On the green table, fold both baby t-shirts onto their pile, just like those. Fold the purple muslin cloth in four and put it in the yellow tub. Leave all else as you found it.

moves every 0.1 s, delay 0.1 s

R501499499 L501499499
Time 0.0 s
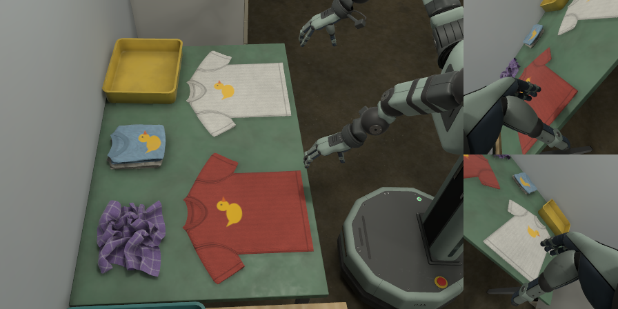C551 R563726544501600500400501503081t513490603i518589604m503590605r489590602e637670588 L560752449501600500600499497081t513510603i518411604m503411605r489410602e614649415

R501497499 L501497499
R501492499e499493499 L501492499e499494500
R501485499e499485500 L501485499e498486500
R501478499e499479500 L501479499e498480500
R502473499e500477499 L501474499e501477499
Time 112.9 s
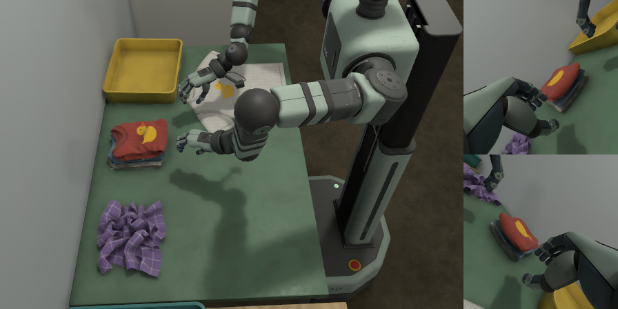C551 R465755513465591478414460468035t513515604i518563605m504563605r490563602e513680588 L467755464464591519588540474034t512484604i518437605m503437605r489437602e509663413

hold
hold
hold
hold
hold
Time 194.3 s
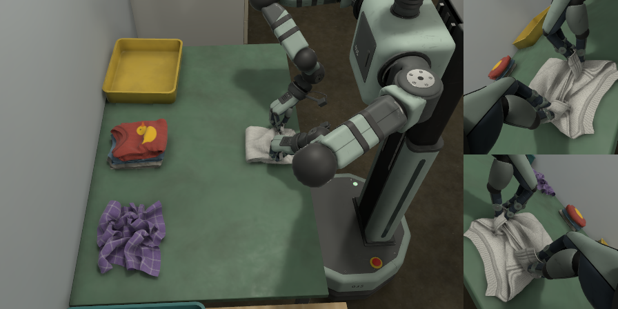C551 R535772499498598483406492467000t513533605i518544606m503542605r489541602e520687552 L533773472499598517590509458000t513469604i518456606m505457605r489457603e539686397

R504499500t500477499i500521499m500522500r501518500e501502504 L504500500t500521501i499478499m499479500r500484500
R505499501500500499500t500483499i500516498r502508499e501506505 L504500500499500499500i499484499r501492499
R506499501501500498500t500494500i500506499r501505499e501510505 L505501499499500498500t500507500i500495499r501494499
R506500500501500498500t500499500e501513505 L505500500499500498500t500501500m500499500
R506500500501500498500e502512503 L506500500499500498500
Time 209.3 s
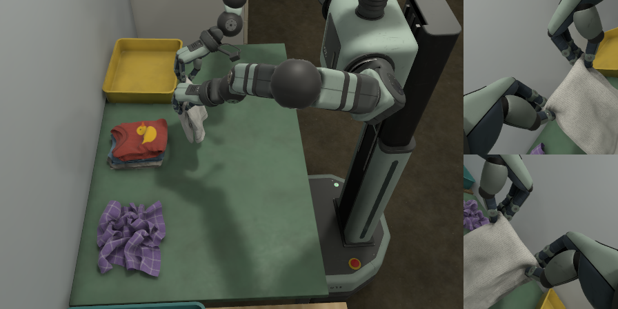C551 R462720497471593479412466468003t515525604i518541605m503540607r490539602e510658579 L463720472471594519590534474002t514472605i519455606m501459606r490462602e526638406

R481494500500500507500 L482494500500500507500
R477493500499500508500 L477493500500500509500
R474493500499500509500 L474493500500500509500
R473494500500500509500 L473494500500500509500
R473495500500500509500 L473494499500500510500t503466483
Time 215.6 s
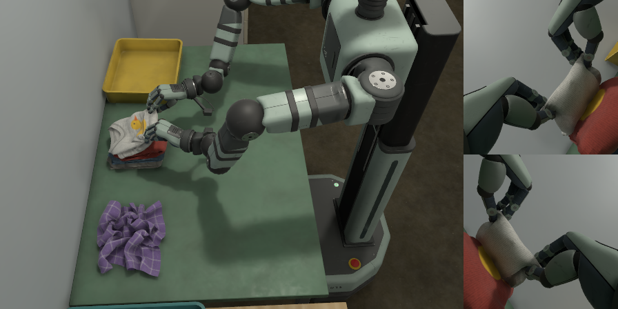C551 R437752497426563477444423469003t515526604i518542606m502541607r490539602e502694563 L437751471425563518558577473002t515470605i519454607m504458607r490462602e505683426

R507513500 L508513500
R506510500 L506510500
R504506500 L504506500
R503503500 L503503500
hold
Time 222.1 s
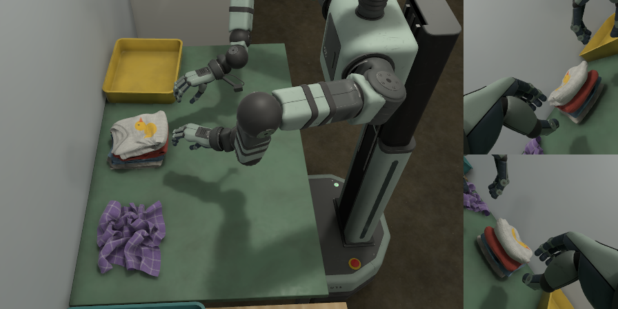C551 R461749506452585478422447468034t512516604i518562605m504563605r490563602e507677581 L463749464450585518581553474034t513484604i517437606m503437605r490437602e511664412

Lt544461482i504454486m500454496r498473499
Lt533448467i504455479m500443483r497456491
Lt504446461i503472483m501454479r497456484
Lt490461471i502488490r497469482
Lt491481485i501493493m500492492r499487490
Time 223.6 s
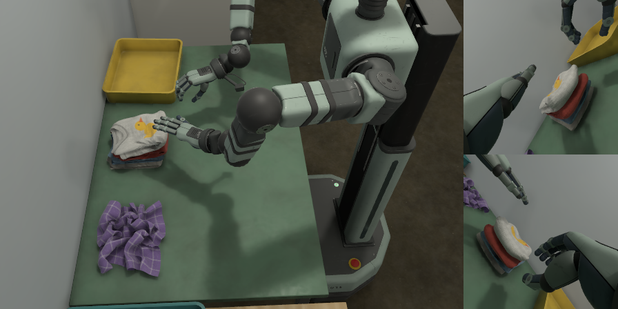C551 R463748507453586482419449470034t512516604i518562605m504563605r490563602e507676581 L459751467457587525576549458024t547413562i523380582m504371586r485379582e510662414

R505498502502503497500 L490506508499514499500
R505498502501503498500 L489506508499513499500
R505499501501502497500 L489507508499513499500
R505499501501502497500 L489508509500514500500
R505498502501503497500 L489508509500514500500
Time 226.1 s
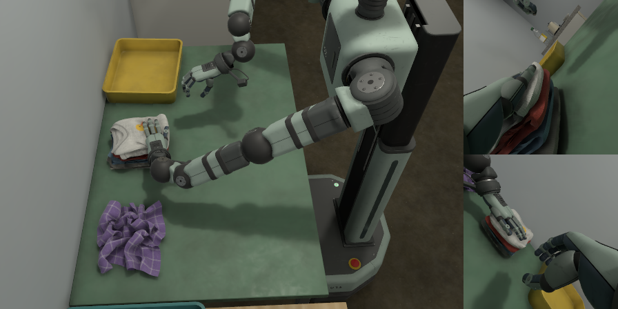C551 R469746510467594493408466480034t512516604i518562605m504563605r490563602e510687585 L440777481486588545526547416024t547413562i523380582m504371585r485378582e514717435

L503505499
L503503500
Lt500501500
Lr500501502
hold
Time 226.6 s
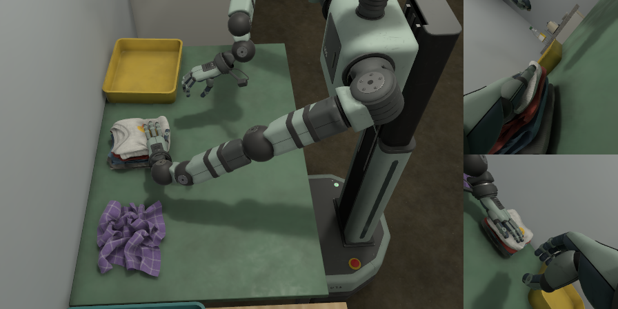C551 R469746510467594493408466480034t512516604i518562605m504563605r490563602e510687585 L440780481486588545526547416025t547413562i523379581m504371585r485377581e514718437

Lm500500501r500502502
Lt499499501r500501501
R501499499 Lt498499501m500501502r500501501
R500499498 Lt499499500m500501501r500502502
Lm499500500
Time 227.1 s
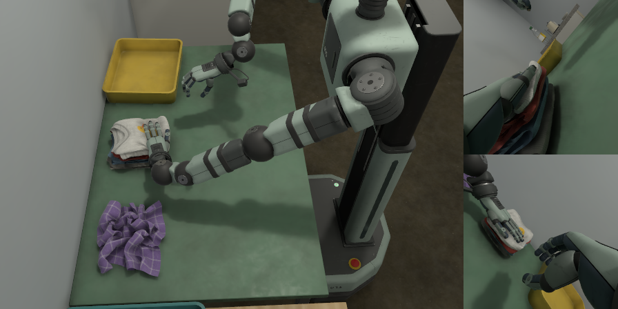C551 R469746510467594493408466480034t512516604i518562605m504563605r490563602e510687585 L440780481486588545526547416026t547413563i523379581m504370585r485377580e514718437

Lm500500499r500503503
hold
L503500500m500499498r499502502
Lm500499498r499502502
Lm500499498
Lm500499498
Lm500499497
Lm500499497
Lt500500501m500499496
hold
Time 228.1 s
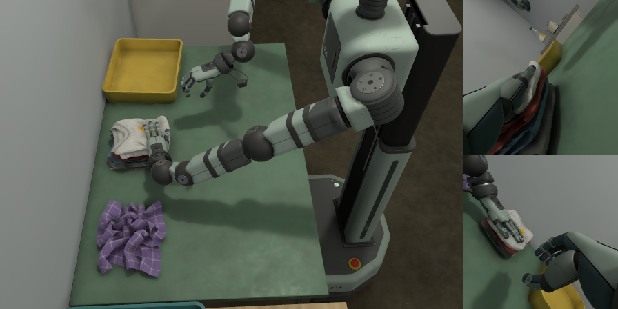C551 R468746509467594493408466480034t512516604i518562605m504563605r490563602e510687585 L440779481486588545526547416025t547413562i522379581m503371585r485379582e514718437

Lm501498494r500501502
Lt499500500m501499497
Lt498499500m500501501
Lt499500500i500501501m500502504
Lt501500500r500502502
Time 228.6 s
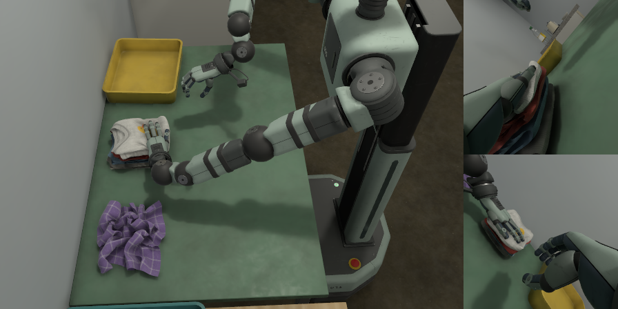C551 R468746509467594493408466480034t512516604i518562605m504563605r490563602e510687585 L440780481486588545526547416025t546413563i522379581m504371583r485378582e514718437

Lm500502504
hold
Lm500501502r500502502
Lm500500501
Lt499500500
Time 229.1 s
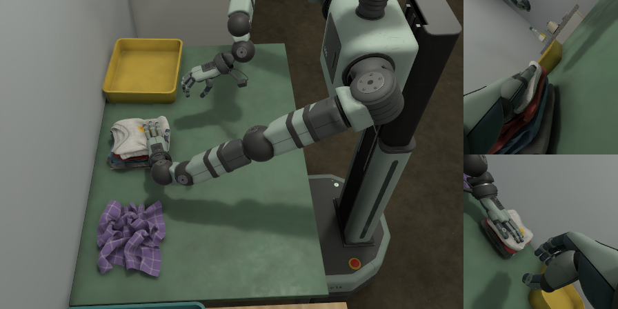C551 R468746509467594493408466480034t512516604i518562605m504563605r490563602e510687585 L440780481486588545526547416025t547413563i522380581m504371586r485378582e514718437

hold
hold
hold
L502494500e497495492
L502487500e495488482
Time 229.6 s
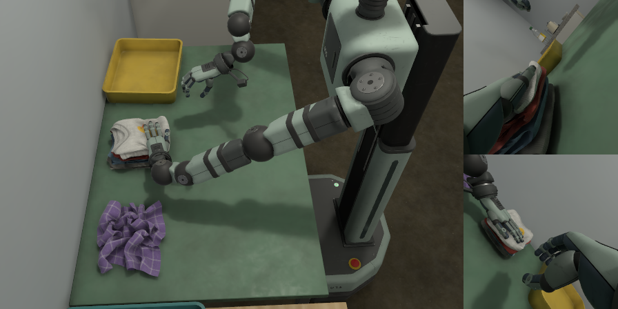C551 R468746509467594493408466480034t512516604i518562605m504563605r490563602e510687585 L440779481486588545526547416025t546413562i522380581m504371586r485378582e514718437

R501499498 L503480499m499501500
L504474499
R502499497 L505471498m500500499r500499499
R502499496 L505471497i500499499
R502499495 L506474495501498500500
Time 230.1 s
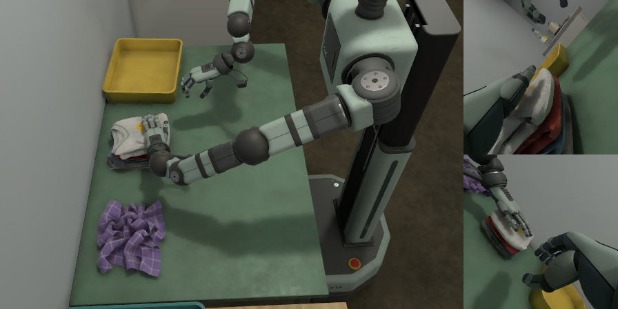C551 R468747509467594493408466480034t512516604i518562605m504563605r490563602e510687584 L440768480486588544526547416024t546413563i522380582m503372586r485379583e509704425

R501499494500501500500 L508479493501495500500
R501499493 L510482489500492500500
R501499491500501499500 L512483486500489500500
R501499491 L513485483500486500500
R501499491501501499500 L515487481500483500500
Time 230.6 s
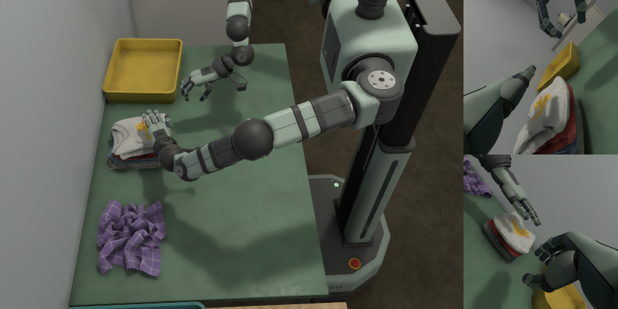C551 R468747505468594493407467481034t512516604i518562605m504563605r490563602e507689578 L444757474478588542541547422025t546413563i522379581m504372585r485379582e509681411

R500499491501502499500 L516488480500482500500
R500499490 L516489480500482500500
R500500490500501499500 L515491480500483499500
R500500491500501499500 L514493480500485499500
R501500491500501499500e495497484 L513494481500486500500
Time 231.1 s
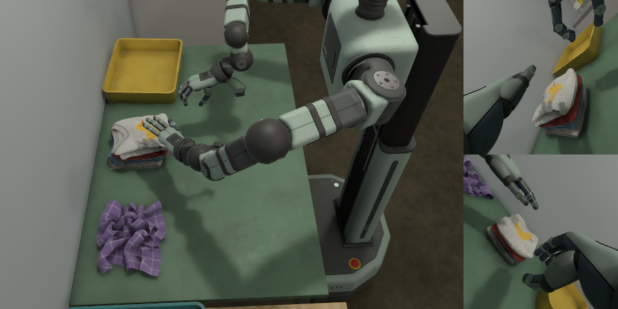C551 R467747500469595494407469483034t512516604i518562605m504563605r490563602e504691571 L451753464467588534562547437025t546413563i522379581m504372585r485379582e515671401

R501499491500501499500e495494484 L512495481500486500500
R501499491500501499500e495493485 L512495481499486499500
R501499491501501499500e494493484 L512494480498487498500
R501499491501501499500e494492484 L513495480498487497500
R501499491500501499500e497494486 L512495480499487497500
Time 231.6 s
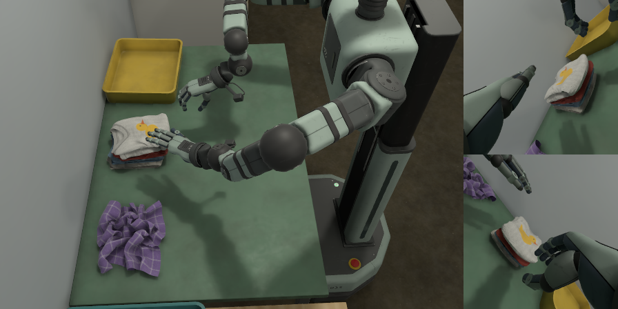C551 R467747495471596496406471484034t512516604i518562605m504563605r490563602e500687561 L457750451462590522578544456025t546413563i522379581m504372585r485379582e523666392

R501500491500501499500e497495487 L512496479498487497500
R501500491500501499500e497493486 L512496479498487496500
R501499491e498493486 L512496479498487495500
R501499491500501499500e499493486 L512497478498487495500
R501500490500502499500e498495484 L512497477498487495500
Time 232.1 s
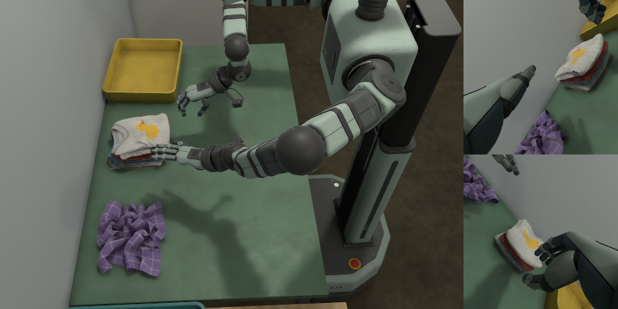C551 R467748490473596496405472486034t512516604i518562605m504563605r490563602e499685555 L463748440464593511589537473025t546413563i522379581m504372585r485379582e528662387

R501499490e500493484 L511497477499487494500
R502500492500501499500e500493487 L511499479499488494500
R501499493e499493490 L510498482499490495500
R501500495e501493492 L508499487499493496500
R501500497e500493494 L505499490499495497500
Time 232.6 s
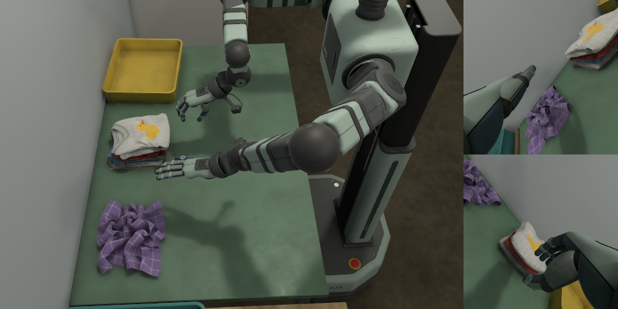C551 R467748485474597497404474488034t512516604i518562605m504563605r490563602e498681547 L468748429472596503596528492025t546413563i522379581m504372585r485379582e534656384

R501499499
R501499500
L501499501
L501499501500500500500
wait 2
R502499502 L501499502
R502499503 L500499502
hold
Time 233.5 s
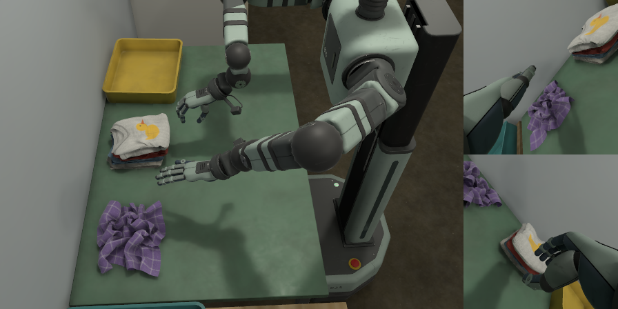C551 R467748484474597497404474488034t512516604i518562605m504563605r490563602e498679545 L469748427474597502596526495025t546413563i522379581m504372585r485379582e535655384

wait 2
Li500501501
Lt509506503i499504505m500501502
Lt519527517i498510511m500510510r501504504
Lt513553532i496523519m500522516r502513511
Lt484573539i496524517m500530515r503519515
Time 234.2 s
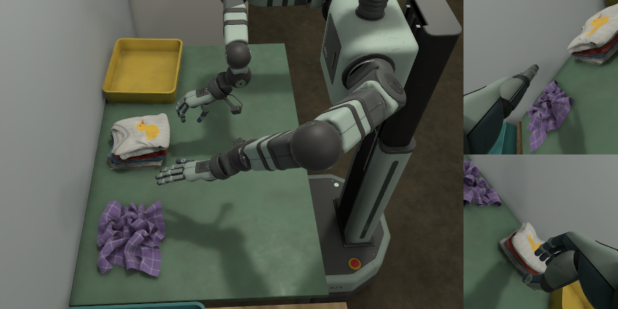C551 R467748485474597497404474488034t512516604i518562605m504563605r490563602e498679546 L469748427474597502596526495028t555419566i522383585m504373588r485379583e534655385

Lt452576527m500527511r504524515
Lt456552513i499512506
Lt469529500m500510502r502513505
hold
Lt493505498
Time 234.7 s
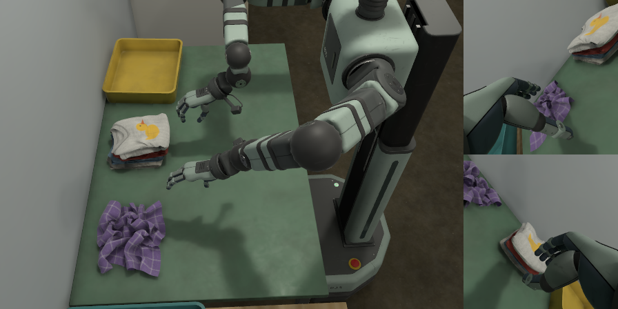C551 R467748485474597497404474488034t512516604i518562605m504563605r490563602e498679546 L469748427474597502596526495081t520506605i518410604m504408605r490407601e534655385

B499507500
B498518500
B497531500
B496542500
B496550500
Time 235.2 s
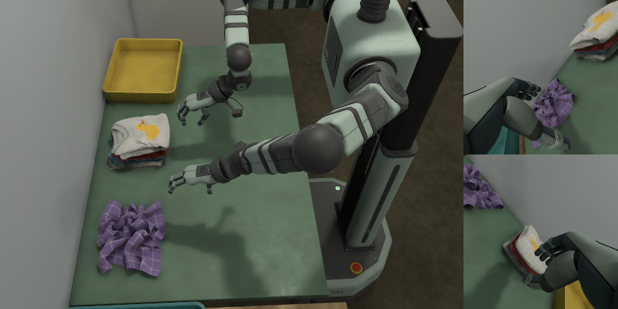C551 R468748479474597496404474488034t512516604i518562605m504563605r490563602e499679539 L470747422474597501596526495081t513511603i518411604m504410605r490410602e535655378

B495554500
B495555500
L501499503 B495554500
B495548500
B496540501
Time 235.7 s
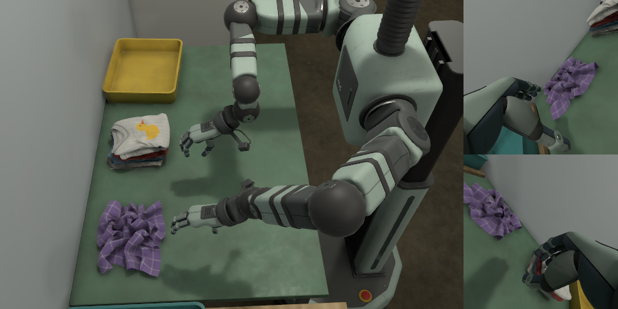C551 R472748447474597497404474488034t512516604i518562605m504563605r490563602e504679506 L474748389474597502596526495081t513511603i518411604m504411605r490410602e540655345

B497528501
B499516500
hold
hold
hold
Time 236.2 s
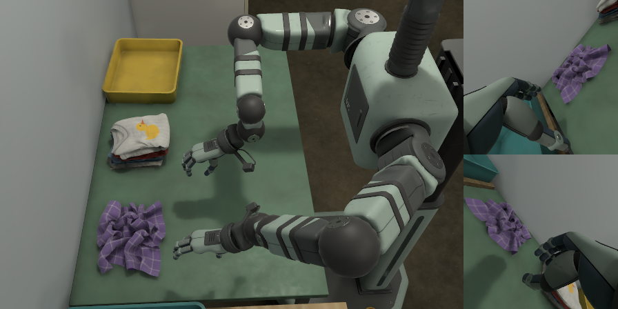C551 R474748437474597497404474488034t512516604i518562605m504563605r490563602e505679499 L476748379474597502596526495081t513511603i518411604m504411605r490410602e541655337

hold
hold
hold
hold
hold
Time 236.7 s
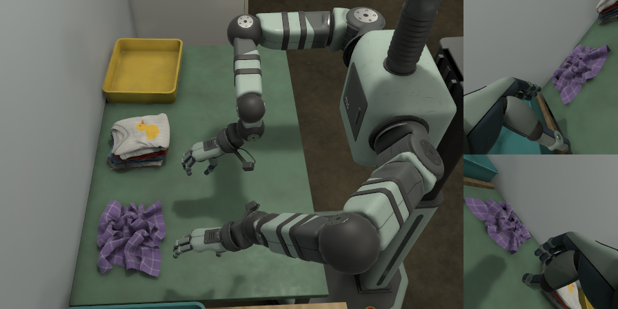C551 R474748436474597497404474488034t512516604i518562605m504563605r490563602e505679498 L476748379474597502596526495081t513511603i518411604m504411605r490410602e541655337

hold
hold
hold
hold
hold
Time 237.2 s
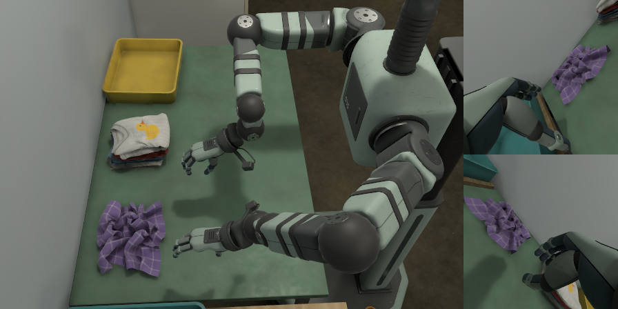C551 R474748437474597497404474488034t512516604i518562605m504563605r490563602e505679498 L476748379474597502596526495081t513511603i518411604m504411605r490410602e541655337

hold
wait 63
R499500500500501499500 L498500501t500493502i500504501m500502500r500502500
R495501500e499494498 L495500501500500499500t500489502i500507501m500505500r500506500
R491502499500502498500e499489494 L491502501500501497500t500487501i500510501m500509500r500509500
R488503498500504497500e501489491 L487503501500501497500t500487500i500510500m500511500r500510500
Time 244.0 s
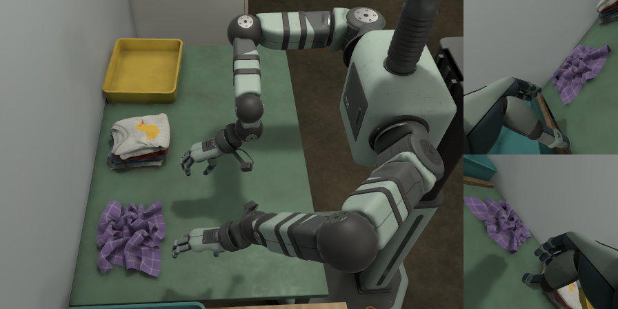C551 R473748436475597497404475489034t512516604i518562605m504563605r490563602e505678497 L475748379475597502597525495080t513506604i518415605m504412605r490412602e540655338

R485504497500505496500e501490488 L485504501499501496500t500489500i500510500m500511500r500510500
R483505497500505496500 L483505501499501496500t500490500i500511500m500511500r500511500
R483506497500504496500 L483507501499501496500t500489500i500511500m500511500r500511500
R484507498500504496500 L483507501500501496500t500489500i500511500m499512500r500512500
R484508498500505496500 L484507501500500496500t500489500i500511500m499512500r500511500
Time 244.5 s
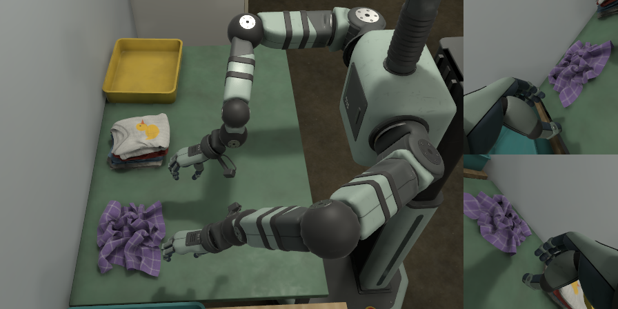C551 R463751434482598499402482497034t512516604i518562605m504563605r490563602e506675491 L465752379483598501598517493043t513487605i518433605m504431605r490430602e533655345

R485508498500505496500 L485508501499500496500t500497500i500505500m500511500r500511500
R485508497500504496500 L485508501499501497500t500497500i500506500m500505500r500505500
R486509498500504497500 L485508501500501497500t500501500i500501500m500499500r500505500
R487510498499504497500 L486509502500501496500t500493499i500505499m500500499
R487510498499504497500 L486510502499501496500t500499500i500501500m500502500r499501500
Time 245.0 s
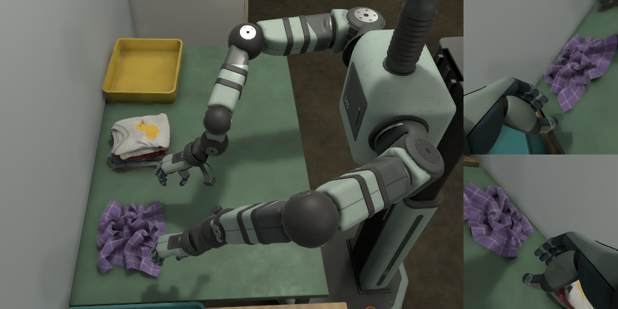C551 R456756433489599501401489504034t512516604i518562605m504563605r490563602e506678486 L458756379489599501599511492026t513480605i518442606m503441605r490441602e528658349

R487510498499505496500 L487511502499501497500t500498499i500502499m500501500r499500500
R488511498500505496500 L487512501500500497500t500492498i500505499m500502500
R488512498500504497500 L487513501500500497500t499500500i500499500m500501500
R489513498499503497500e506518483 L488514501500501497500t500496500i500501500
R490512499499503497500e506517485 L490513502499501497500t500504501i500497501
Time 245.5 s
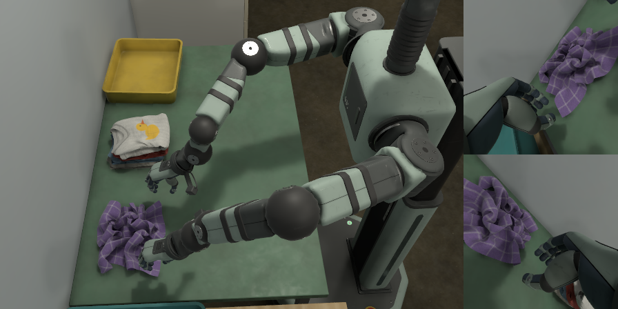C551 R448763431496600501401496513034t512516604i518562605m504563605r490563602e509685477 L449764379496600501599504490018t513475604i518445605m503443605r489442602e521665357

R492511500499503498500 L492511502499500498500
R495508499500502499500 L494508502500500499500
R498505500500502499500 L497505500500500499500
L499502500
R501499502
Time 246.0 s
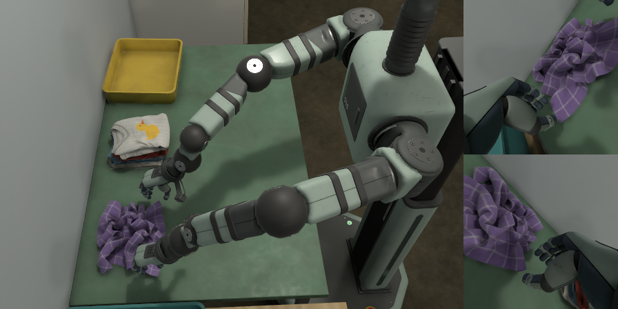C551 R444768430500600500401500517034t512516604i518562605m504563605r490563602e511690471 L446769380500600500599500490021t513477604i518444605m503443605r489442602e518669360

L501499502
hold
hold
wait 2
L501498500
hold
